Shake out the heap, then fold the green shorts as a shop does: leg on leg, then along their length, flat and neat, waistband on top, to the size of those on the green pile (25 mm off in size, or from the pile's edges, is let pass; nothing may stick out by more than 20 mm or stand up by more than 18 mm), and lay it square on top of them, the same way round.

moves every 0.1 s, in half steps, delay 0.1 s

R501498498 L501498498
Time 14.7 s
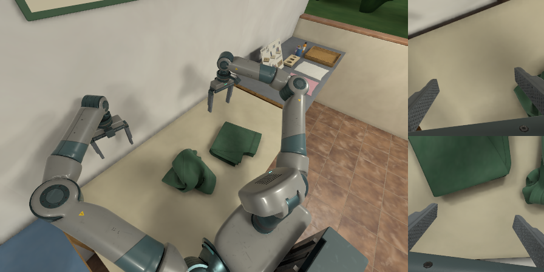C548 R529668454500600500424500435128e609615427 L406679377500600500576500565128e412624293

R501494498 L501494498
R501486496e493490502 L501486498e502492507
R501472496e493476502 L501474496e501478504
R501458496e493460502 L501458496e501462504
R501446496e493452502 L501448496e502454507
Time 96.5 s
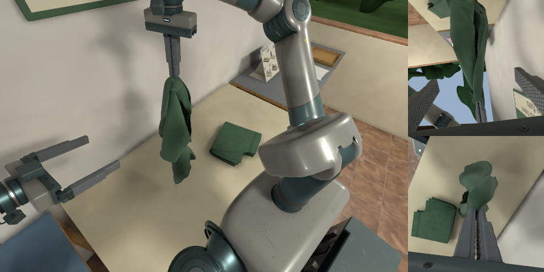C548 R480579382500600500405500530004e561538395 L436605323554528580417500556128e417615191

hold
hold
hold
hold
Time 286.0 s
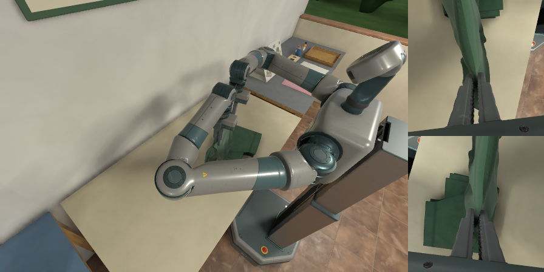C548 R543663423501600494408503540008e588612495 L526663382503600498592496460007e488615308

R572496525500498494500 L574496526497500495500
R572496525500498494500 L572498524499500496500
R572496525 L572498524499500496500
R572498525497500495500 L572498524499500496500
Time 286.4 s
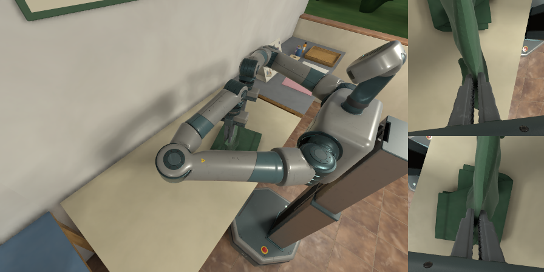C548 R556662428504600493408506539008e595613502 L538663387506600498592494460007e487613320

R572498525 L572496525497500495500
R574498526497500495500 L572496525497500495500
R572496525499500496500 L572496525497500495500e505484574
R572496524500500494500 L572496525
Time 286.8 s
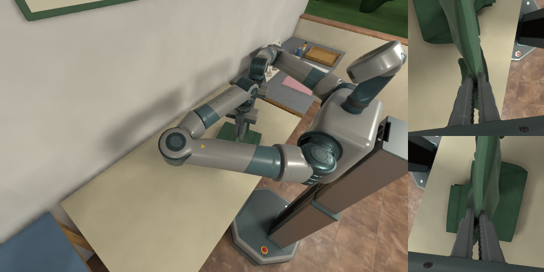C548 R568662432505600492408508539008e604614509 L550662391508600496591491460007e487611333

R572496524500500494500 L572496524499500496500
R572496524497500495500 L572496524499500496500
R572498525497500495500 L572498524499500496500
R570498525497500495500 L572498524497500495500
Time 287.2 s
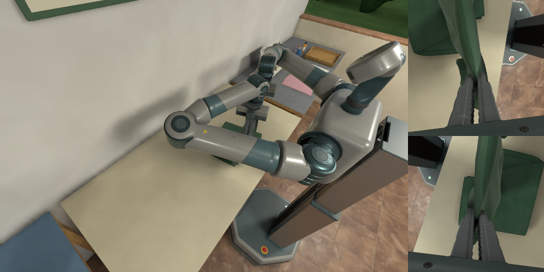C548 R581662437508599491409511539008e612614514 L563662396510599496591489460007e489608348

R570496525 L570498523
R570496523499500496500 L570496523499498496500
R570496523499500496500 L570496523499498496500
R570496523498500493500e567500528 L570496523499500496500
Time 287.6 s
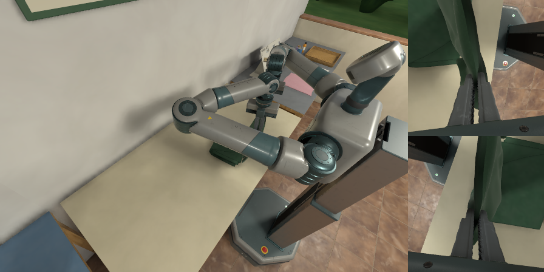C548 R593662442510599490409513539008e623615520 L575662401512599494591487461007e493605363

R570496523 L570498523498500493500
R569496523 L569498523
R559498518499498496500 L559498518499500496500
R544498514 L544498512
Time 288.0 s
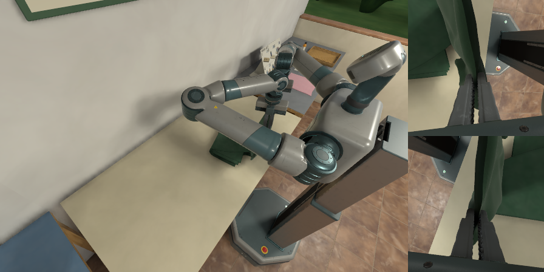C548 R605662446512599489409515539008e635615525 L587662405515599493591484461007e499604377

R525498507 L526498505
R510496501
R503496497501500498500
hold
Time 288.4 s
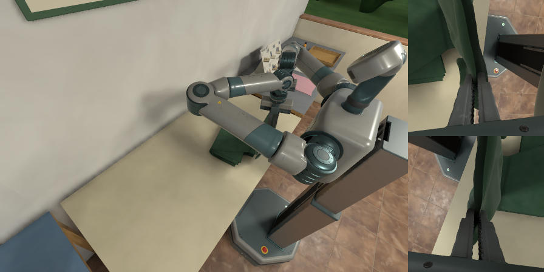C548 R609662448513598489409517539008e640615526 L592662407515599493591483461007e503603383

R501498496
hold
hold
R499498496 L499498496
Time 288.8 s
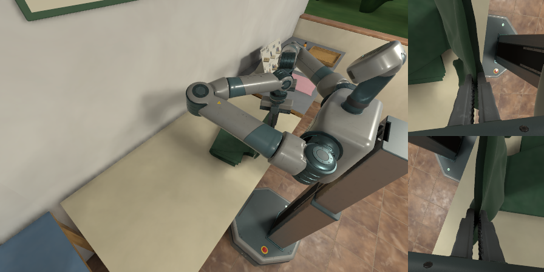C548 R609662448514598489409517539008e640615526 L592662407516599493590483461007e502603383

R498498493 L498498493
hold
L500498494
hold
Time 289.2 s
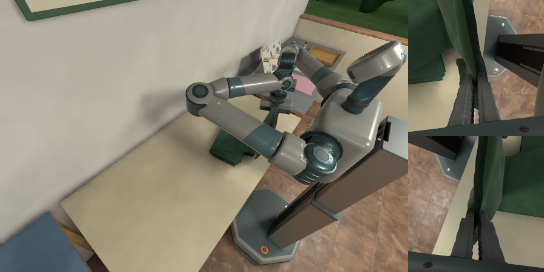C548 R609662447514598489409517539008e640615526 L591662406516599493590483461007e502603382

hold
hold
hold
hold
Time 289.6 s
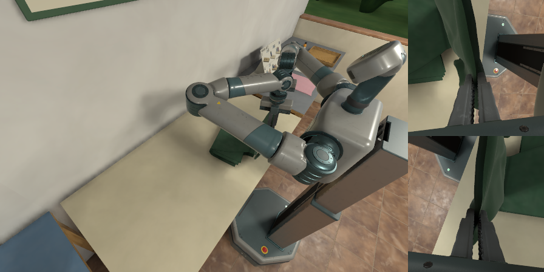C548 R609662447514598489409517539008e640615526 L592662406516599493590483461007e502603382

hold
hold
hold
hold
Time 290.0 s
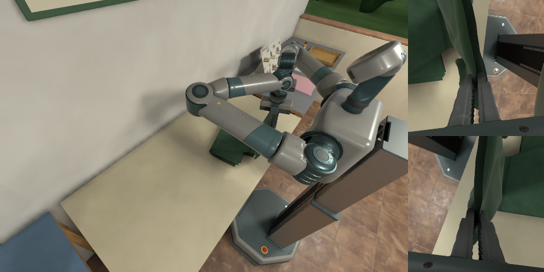C548 R609662447514598489409517539008e640615526 L591662406516599493590483461007e502603382

hold
hold
hold
hold
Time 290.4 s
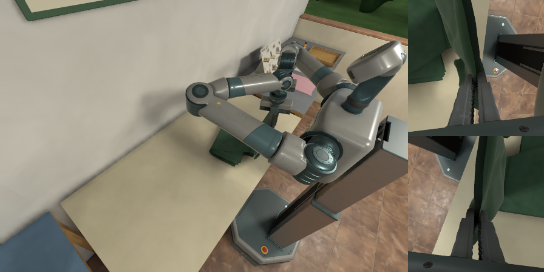C548 R609662447514598489409517539008e640615526 L591662406516599493590483461007e502603382

hold
hold
hold
hold
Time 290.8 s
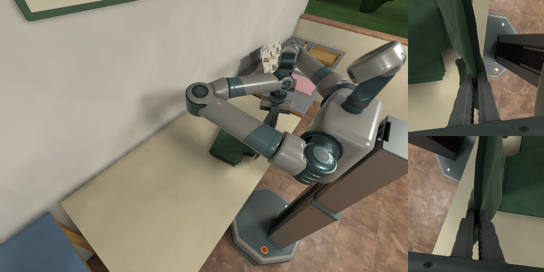C548 R609662447514598489409517539008e640615526 L591662406516599493590483461007e502603382

R499506498499500498500 L499508498499500496500
R496516501498500493500 L496518499496500493500
R493528502496500491500 L493530502494500490500
R490536506495500488500 L490536506495500488500
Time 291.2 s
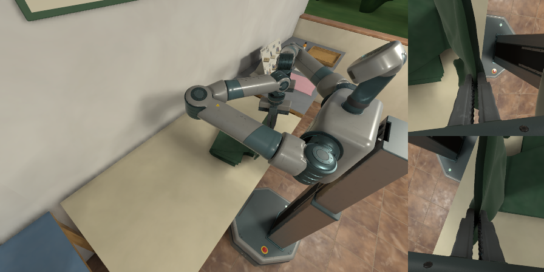C548 R609664448516598488410520539008e639617526 L591664406518598492590480461007e501605381

R488538505493500486500 L488538505493500486500
R486538505493500486500 L486538505493500486500
R484536504495500486500 L484538504493498486500
R484536506495500486500 L482538506495498486500
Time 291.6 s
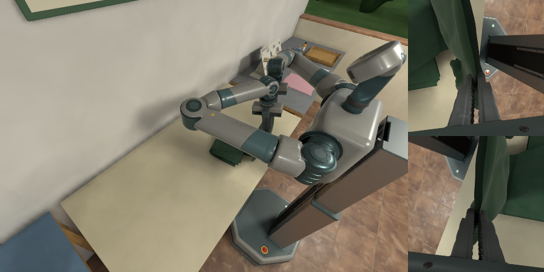C548 R606671449524596484412529538008e639624526 L589671408527596488588471462007e498616377

R481534507495500488500e495528497 L481536507495500488500
R480534507495500488500e494512498 L480534507495500488500
R479532509495500488500e492500498 L480534507495500488500
R477532508495500488500e488504497 L475532508495500488500
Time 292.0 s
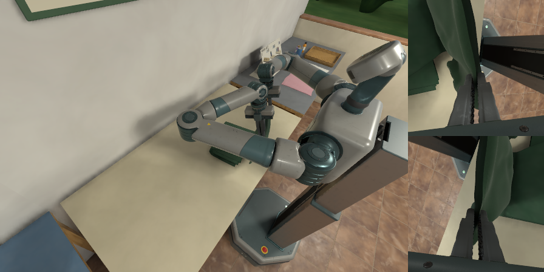C548 R603678451532593481415537537008e638629525 L585678410534593485585463463007e495626371

R475530510495500488500e483510493 L475530508495500488500
R473530509495500488500e481518493 L473530509495500488500
R472528511496500491500 L473528509497500489500
R472526511496500491500e479508492 L470526511496500491500
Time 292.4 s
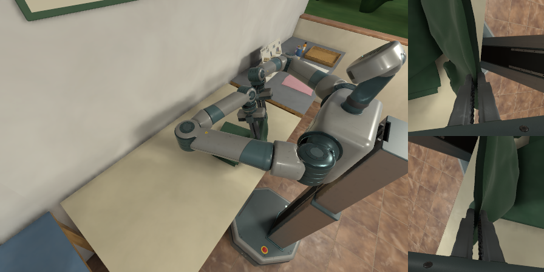C548 R598684453539589477418545535008e635630524 L580683412541589482582455465007e494634365

R470524511498500491500e477494494 L470526511496500491500
R470524513498500491500e472494490 L470526513496500493500
R468522512498500493500e475502491 L468524512498500493500
R468524512496500493500 L468524512498500493500
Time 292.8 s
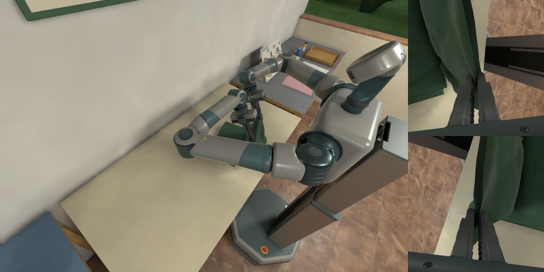C548 R592688455544586476421550534008e631631523 L575688414546586480579449466007e493639361

R468522512496500493500 L468524512498500493500
R470522513498500493500e472502488 L468522512496500493500
R472518511500500494500e473488491 L473518509498500493500
R479512509499500496500e477486492 L480514507
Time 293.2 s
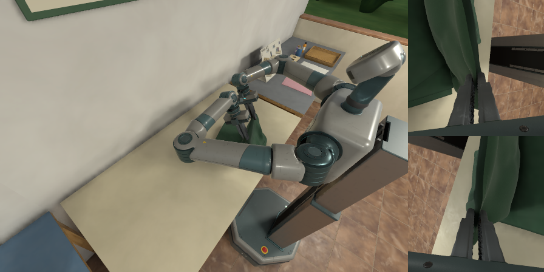C548 R586693458548584474423555533008e626633521 L569693417550583478577445467007e493643358

R489506503e483492493
hold
hold
hold
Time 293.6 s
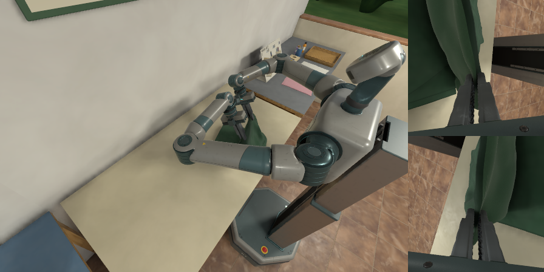C548 R584694458550583473424556533008e623631520 L567694417552583478576444467007e493644357

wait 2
R500498500 L501498498
L501498498498500499500
hold
R502496501
hold
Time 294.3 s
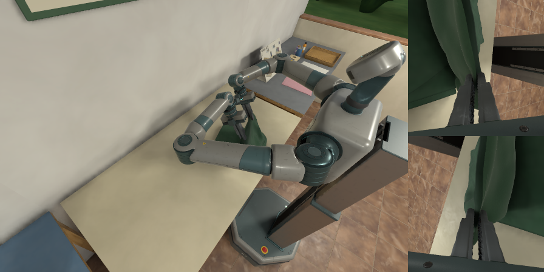C548 R584694459549583473424556533008e624630520 L567694417552583477576444467007e493644357

hold
hold
R496504501501500498500 L496504501501500498500
R488510505499500496500 L486510505499500496500
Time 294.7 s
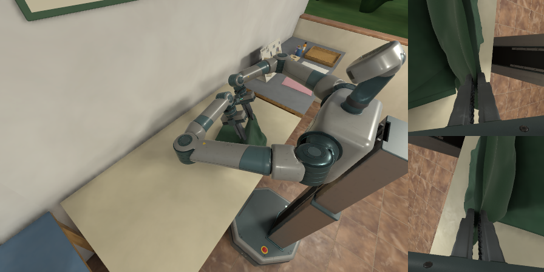C548 R584694459549583473424556533008e624630520 L567694417552583477576444467007e493644357

R479518509497500495500 L477518508
R472522511498500493500 L472522511497500495500
R470526511498500493500 L470524513498500493500
R470526511498500493500e462506479 L470526513498500493500
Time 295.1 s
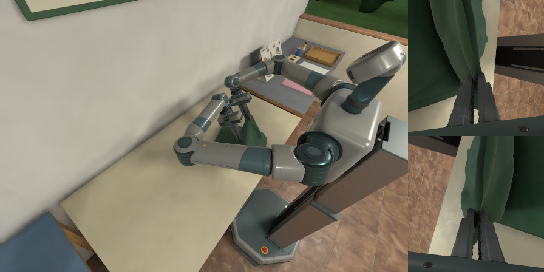C548 R581697460552581472425558532008e621632518 L563697419554581477575442468007e493646357

R470526511498500493500e463490482 L470526513498500493500
R470526513498500493500e462494479 L470526513498500493500
R470526513498500493500 L470526513498500493500
R472526513498500493500 L470526513497500495500
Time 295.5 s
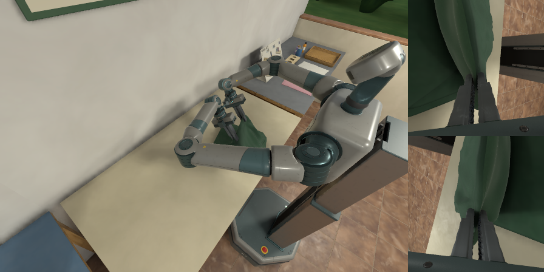C548 R574703463556578470429563531008e615632515 L557703422558578475571437469007e494650357

R472528511497500495500 L472526513497500495500
R472528511497500495500e460512473 L472526511497500495500
R472528511498500493500e454500469 L472528511498500493500
R470526513498500493500e455500467 L470528511498500493500
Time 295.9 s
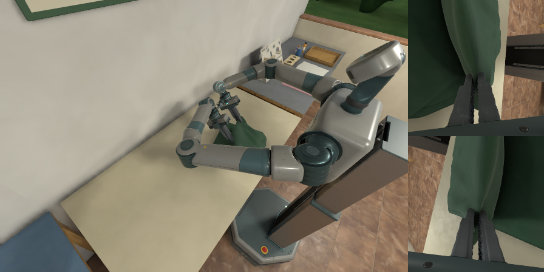C548 R569708465559574469432567529008e609636511 L551708424561575474569434470007e496652358

R470526513498500493500 L470528511498500493500
R472526513497498495500 L472528513497498495500
R474530512497498495500e457518461 L474528512497500495500
R474530512500500494500e450512455 L474528512498500493500
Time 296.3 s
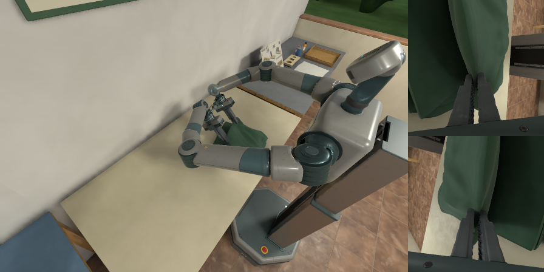C548 R563713468562571467434570528008e602637506 L545713427564571473566430472007e497655360

R472530511500500494500e449516451 L472528511496500493500
R472528511498500493500e452526448 L472530511496500493500
R472528513498500493500 L472528511496500493500
R472524513498500493500 L472526511498500493500
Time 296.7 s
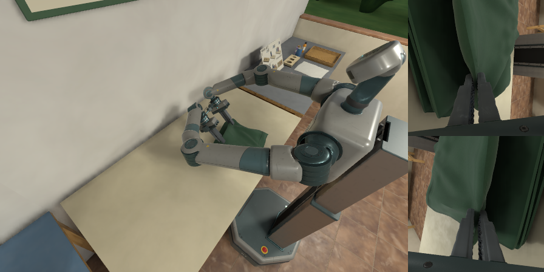C548 R558719470566568466438574527008e594640498 L540719429568567471562426473007e500658364

R474518512498500493500 L475520510497500495500
R481514507 L481514507499500496500
L489506503
hold
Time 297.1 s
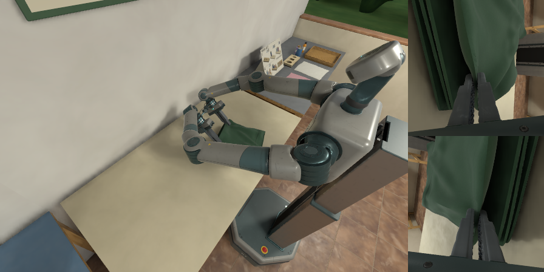C548 R553722472568564465441577526008e587645488 L536722431571564470559423475007e502660368

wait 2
L500498500499500502500
hold
R498498499 L498500501
R495500503 L495500503
